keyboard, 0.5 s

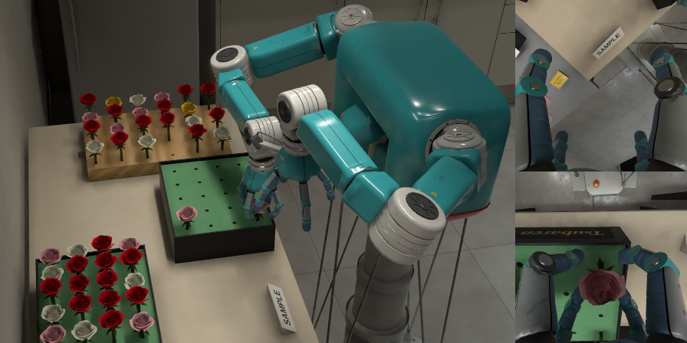R 42 1190 1411, 0 100 -1, -54 -1 -84, 54, tips 0 -34 123, 34 0 123, 0 34 123, -34 0 123. L 101 954 1155, 0 100 0, -26 0 96, 126, tips 0 73 123, 73 0 123, 0 -73 123, -73 0 123. Base. Camera 1259, 2 61 79, 100 -3 0

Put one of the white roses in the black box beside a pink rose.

R> a1 r39 w5
